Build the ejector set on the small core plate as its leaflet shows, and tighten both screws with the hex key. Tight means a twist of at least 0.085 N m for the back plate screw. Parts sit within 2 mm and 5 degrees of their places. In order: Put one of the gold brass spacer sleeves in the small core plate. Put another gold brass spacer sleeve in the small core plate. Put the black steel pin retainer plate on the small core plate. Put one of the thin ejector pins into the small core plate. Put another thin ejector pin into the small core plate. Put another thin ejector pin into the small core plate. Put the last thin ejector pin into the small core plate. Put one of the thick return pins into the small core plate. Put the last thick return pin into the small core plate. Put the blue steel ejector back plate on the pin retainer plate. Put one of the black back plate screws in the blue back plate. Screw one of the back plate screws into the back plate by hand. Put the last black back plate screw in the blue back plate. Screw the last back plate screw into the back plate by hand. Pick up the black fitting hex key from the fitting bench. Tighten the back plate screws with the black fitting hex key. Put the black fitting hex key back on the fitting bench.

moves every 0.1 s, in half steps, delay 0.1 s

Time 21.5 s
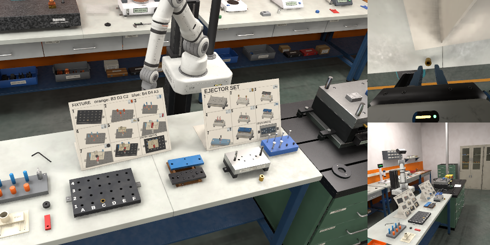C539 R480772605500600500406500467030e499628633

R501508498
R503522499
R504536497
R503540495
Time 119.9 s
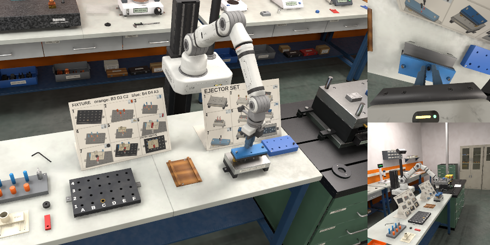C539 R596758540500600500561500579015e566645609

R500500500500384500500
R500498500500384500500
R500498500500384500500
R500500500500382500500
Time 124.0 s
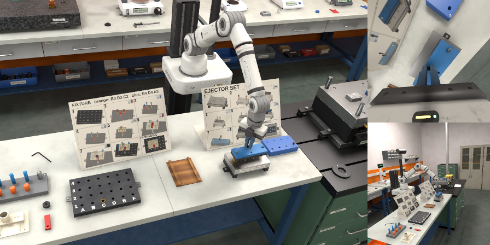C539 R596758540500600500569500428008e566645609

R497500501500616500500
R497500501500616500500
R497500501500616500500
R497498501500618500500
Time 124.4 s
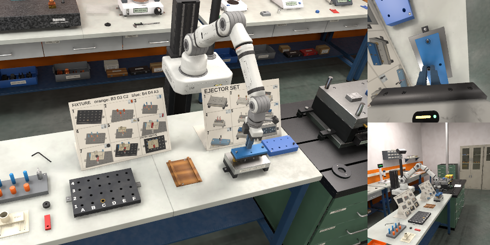C539 R596758540500600500495500400008e566645609

R497498501500616500500
R499498502500616500500
R499498502500616500500
R499498502500616500500
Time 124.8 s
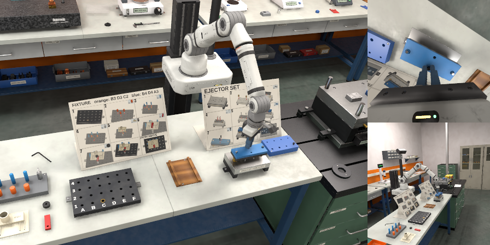C539 R596758540500600500423500436008e566645609

R499498502500616500500
R499498502500616500500
R499498502500616500500
R499498502500616500500
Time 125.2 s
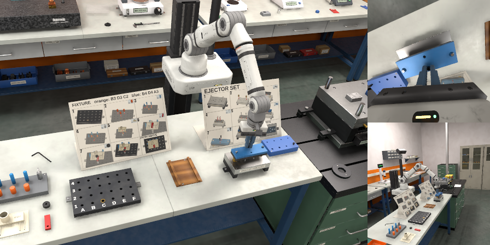C539 R596758540500600500401500512008e566645609

R497498501500616500500
R497498501500616500500
R497498501500616500500
R497498501500614500500
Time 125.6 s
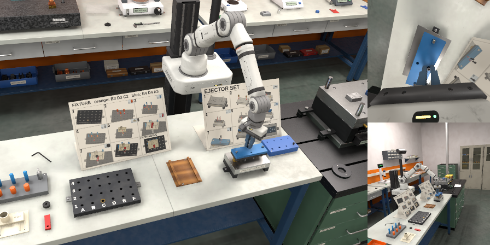C539 R596758540500600500441500581008e566645609

R497498501500612500500
R497498501498580499500
hold
R497498501500508500500
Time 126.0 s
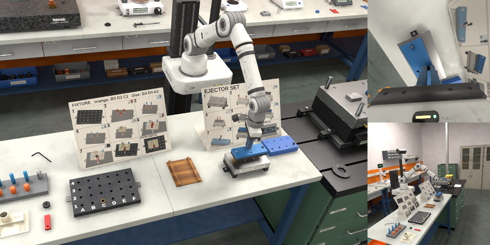C539 R596758540500600500502500600008e566645609

hold
hold
R497498501500498500507
hold
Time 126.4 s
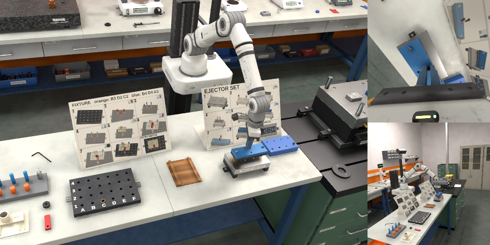C539 R596758540500600500504500600008e566645609

hold
R500498500
R502500501500496500500
R502500501500462500500
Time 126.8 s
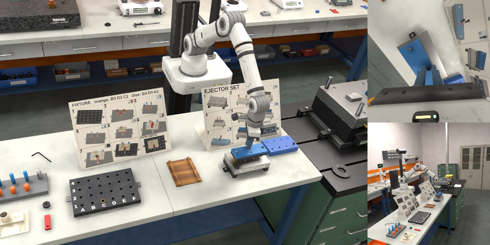C539 R596758540500600500502500600015e566645609

R500500500500420500500
R500498500500392500500
R500500500500386500500
R500500500500384500500
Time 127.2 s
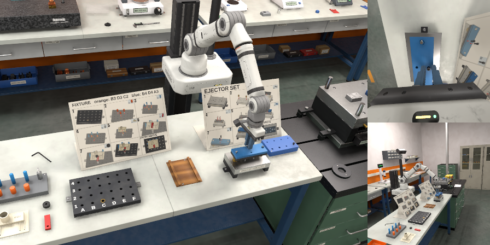C539 R596758540500600500441500580015e566645609

R500500500500384500500
R499498502500384500500
R499498502500384500500
R500500500500384500500
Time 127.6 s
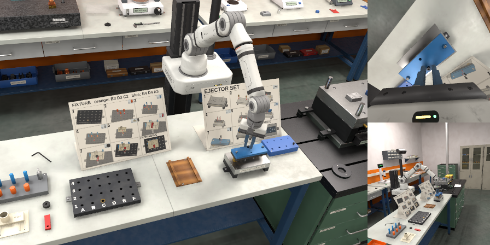C539 R596758540500600500401500511015e566645609

R500500500499384502500
R500500500499386502500
R499498502500386500500
R500500500502384501500
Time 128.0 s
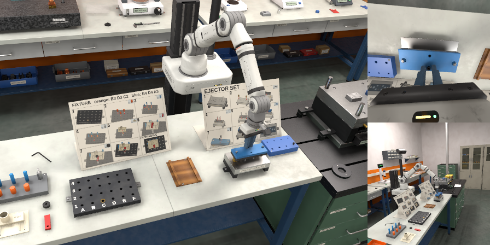C539 R596758540500600500424500436015e566645609

R498500499502384501500
R500500500500384500500
R500498500500384500500
R500498500500384500500
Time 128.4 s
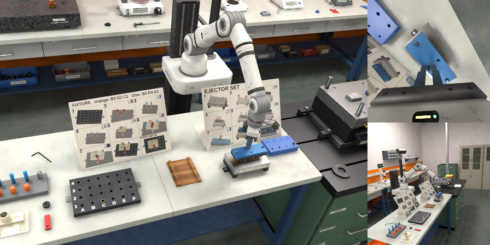C539 R596758540499600500495500400015e566645609

R500500500500384500500
R500500500500386500500
R499500502500386500500
R500500500500384500500
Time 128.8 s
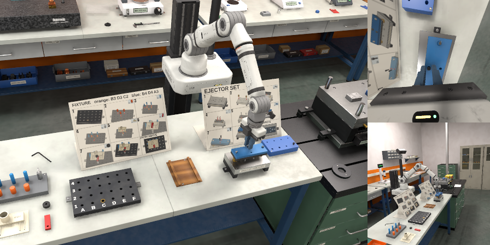C539 R596758540499600500569500428015e566645609

R500500500500384500500
R500498500500384500500
R499498502500388500500
R500500500500422500500
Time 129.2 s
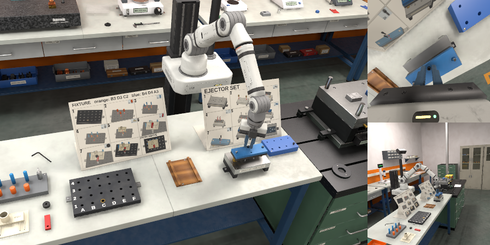C539 R596758540499600499600501501015e566645609

R500502500500464500500
hold
hold
R500498500500502500492
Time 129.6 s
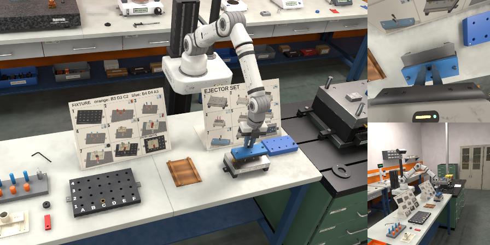C539 R596758540499600499599501517015e566645609

hold
hold
hold
R497500501500502500500
R497500501500536500500
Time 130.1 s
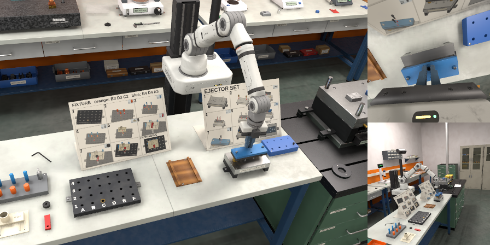C539 R596758540500600499599501516009e566645609

R497500501500580500500
R497500501500608500500
R497500501500616500500
R497500501500618500500
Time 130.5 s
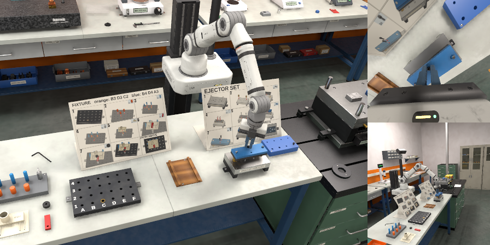C539 R596758540500600500588500453009e566645609

R497500501500618500500
R497500501500618500500
R497500501500616500500
R497500501500616500500
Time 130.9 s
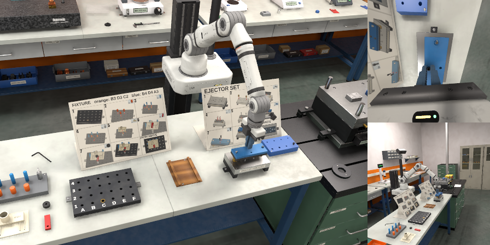C539 R596758540500600500525500403009e566645609

R497500501502616501500
R497500501502618501500
R497500501500618500500
R497500501500618500500
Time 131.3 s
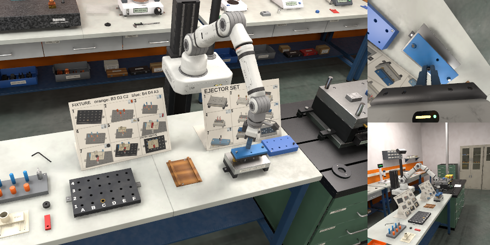C539 R596758540500600500447500415009e566645609

R497500501500616500500
R497500501502616501500
R499500502500616500500
R499498502500618500500
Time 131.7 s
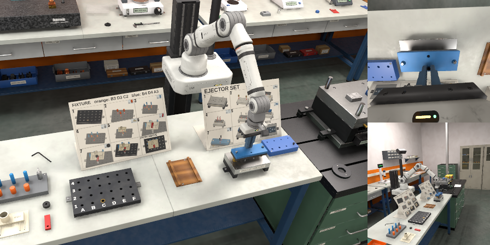C539 R596758540500600500402500481009e566645609

R499498502500618500500
R499498502500616500500
R499498502500616500500
R499498502500616500500
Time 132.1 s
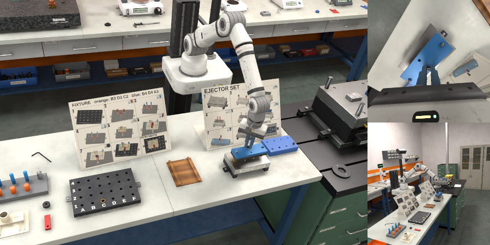C539 R596758540500600500419500559009e566645609

R499498502500616500500
R499498502500614500500
R499498502500612500500
R499498502500580500500
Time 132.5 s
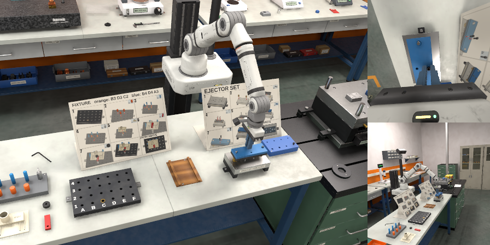C539 R596758540500600500487500599009e566645609

R499498502500536500500
hold
hold
R499498502500500500506
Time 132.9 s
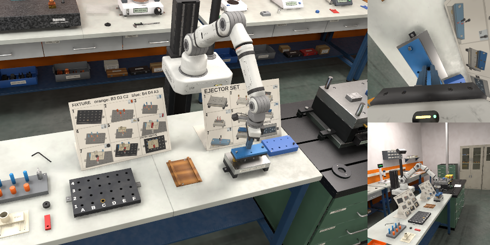C539 R596758540500600500503500600009e566645609

hold
hold
hold
R501500498500496500500
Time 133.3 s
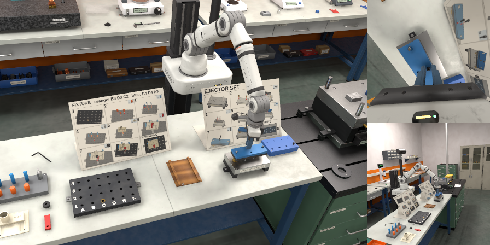C539 R596758540500600500503500600015e566645609

R500500500500462500500
R500500500500420500500
R500500500500392500500
R500500500500386500500
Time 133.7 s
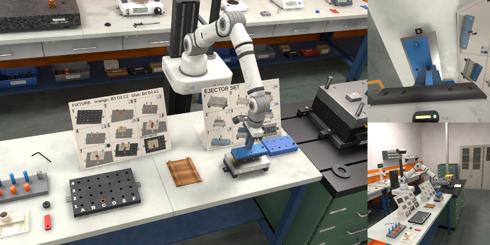C539 R596758540500600500458500591015e566645609

R500500500502384501500
R499498502502384501500
R500498500500384500500
R499500502500384500500
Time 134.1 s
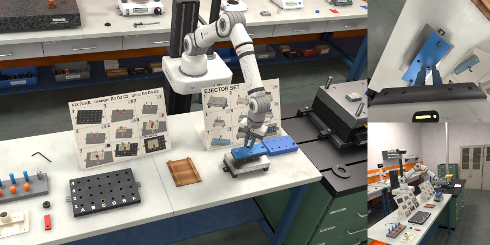C539 R596758540500600500405500531015e566645609

R500500500500384500500
R500500500500384500500
R500498500500386500500
R497498501500386500500
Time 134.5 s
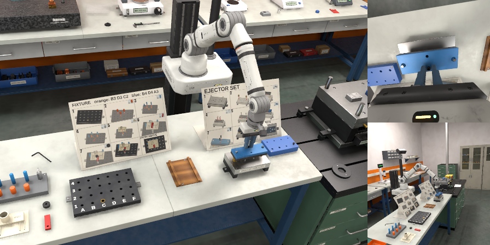C539 R596758540500600500412500452015e566645609

R500500500502384501500
R500500500502384501500
R500500500500384500500
R500498500498384499500
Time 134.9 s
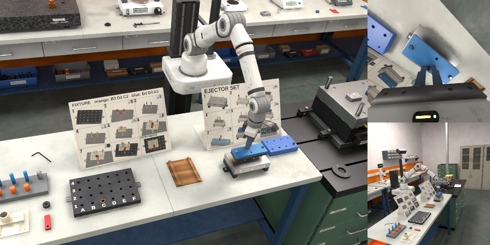C539 R596758540499600500475500403015e566645608

R499500502500384500500
R500500500500384500500
R500500500500384500500
R500498500500386500500
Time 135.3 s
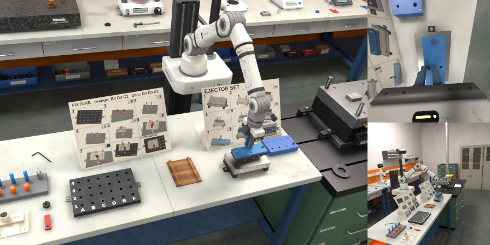C539 R596758540500600500554500416015e566645609

R499498502500386500500
R500500500500384500500
R500500500500384500500
R500500500500388500500
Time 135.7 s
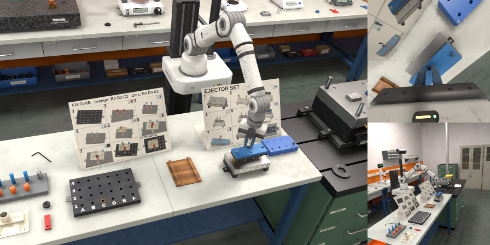C539 R596758540500600500598500481015e566645609

R500500500500422500500
R500500500500464500500
hold
hold
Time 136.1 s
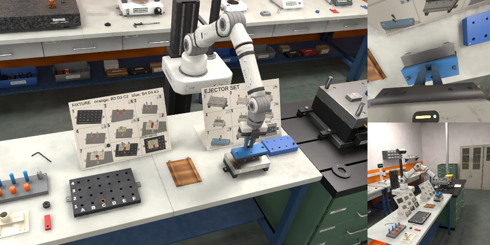C539 R596758540500600500599500517015e566645609

R499500502500502500493
hold
R500500500500500500500
hold
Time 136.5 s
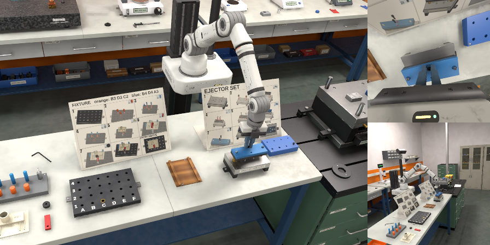C539 R596758540499600500599501516009e566645609

R498500499500502500500
R498500499500536500500
R498500499500580500497
R498500499500608500500
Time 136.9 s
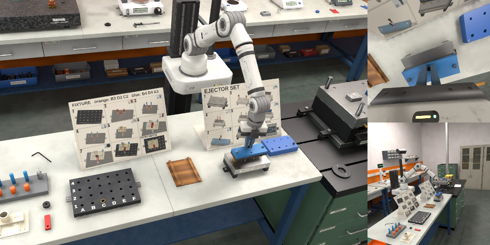C539 R596758540500600500600500491009e566645609

R498500499500616500500
R498500499499618502500
R498500499499618502500
R498500499499618502500
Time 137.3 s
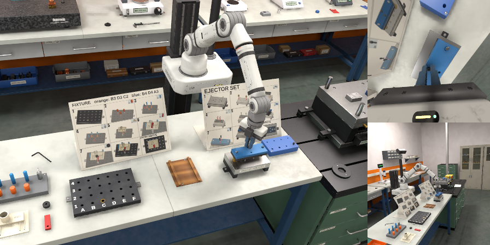C539 R597758540499600500562501421009e566646609

R497500501498616499500
R497498501498616499500
R497498501500616500500
R497498501502616501500
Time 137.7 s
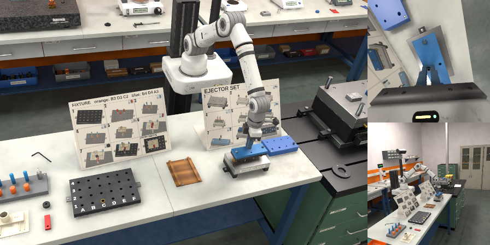C539 R597758540500600500485500401009e566645609

R497498501502616501500
R497498501500618500500
R497498501500618500500
R496498503500616500500
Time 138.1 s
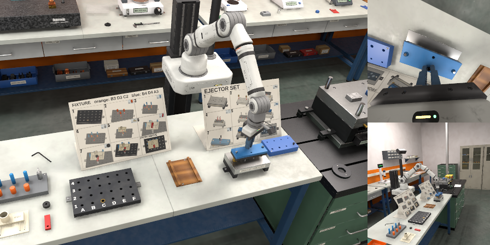C539 R597758540500600500417500444009e566645608

R496498503500616500500
R496498503500616500505
R497498501501616503500
R497498501502616501500
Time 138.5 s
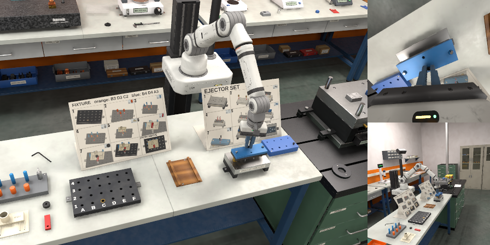C539 R597758540500600500402500522009e566645609

R497498501500616500500
R497498501500616500500
R497498501500616500500
R497498501500618500500
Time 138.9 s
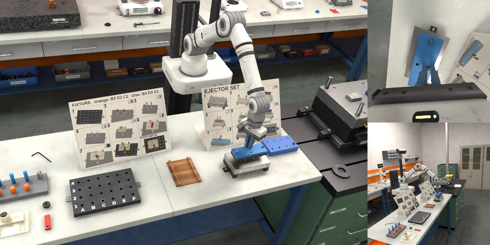C539 R597758540501600500449500586009e566645609

R497498501499614502500
R497498501499580502500
R497498501500536500500
hold
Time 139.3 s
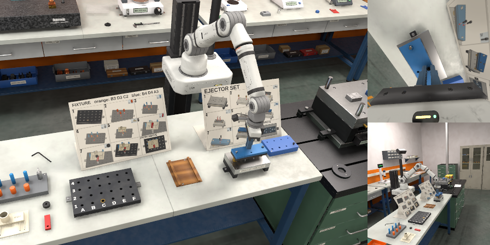C539 R596758540500600500502500600009e566645609

hold
R497498501500500500510
R497498501500500500506
hold
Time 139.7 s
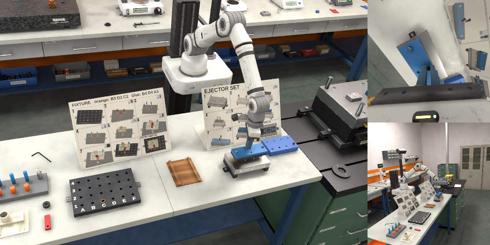C539 R596758540501600500503500600013e566645609

R500498500
R502500501501482503500
R502500501501442503500
R500500500500404500500
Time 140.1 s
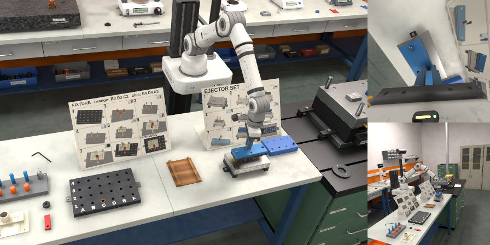C539 R596758540499600500486500599015e566645609

R500500500501388498500
R499500502500384500500
R500500500500384500500
R500498500500384500500
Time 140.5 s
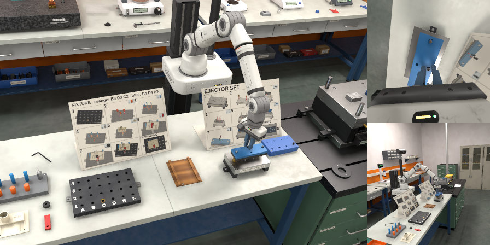C539 R596758540500600500419500558015e566645609

R498498499500384500500
R499500502500384500500
R499500502502384501500
R500500500502386501500
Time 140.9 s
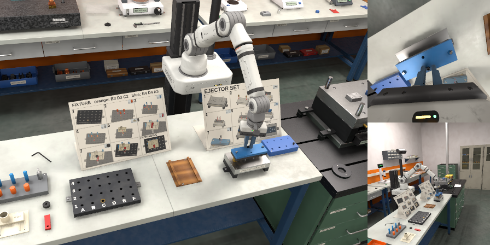C539 R596758540500600500402500481015e566645609

R500498500500386500500
R500498500500384500500
R500498500500384500500
R500500500500384500500
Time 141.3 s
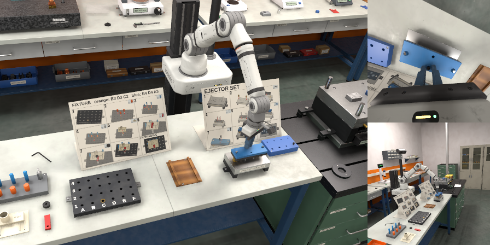C539 R596758540499600500447500415015e566646608

R500500500500384500500
R499500502500384500500
R500500500500384500500
R500500500500386500500
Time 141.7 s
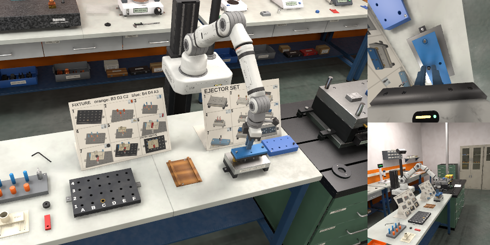C539 R596758540499600500526500403015e566645609

R500498500500386500500
R499498502500384500500
R500500500500384500500
R500500500500384500500
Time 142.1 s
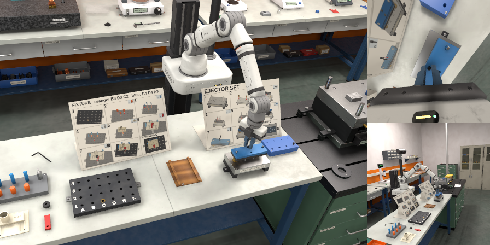C539 R596758540499600500588500452015e566645609

R500500500500384500500
R500500500500402500500
R500500500500444500500
hold
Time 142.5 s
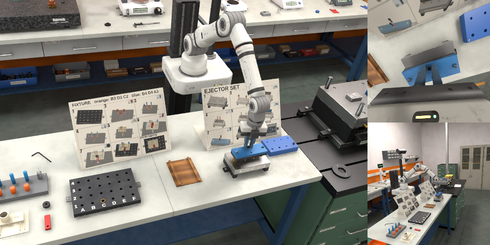C539 R596758540499600500599501515015e566645609

R500500500500498500500
R499500502500500500493
hold
hold
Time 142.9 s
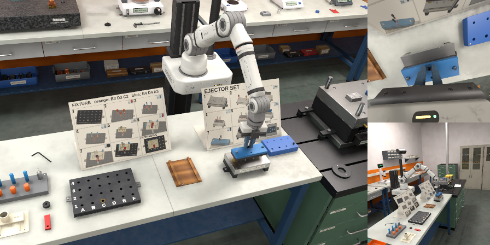C539 R597758540500600500599500517009e566645609

hold
R498498499500504500500
R498498499500538500497
R498498499500580500500
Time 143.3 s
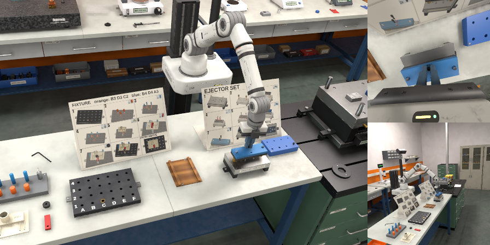C539 R597758540500600500600500508009e566645609

R498498499500608500500
R498498499500616500500
R498498499500618500500
R497498501499618502500
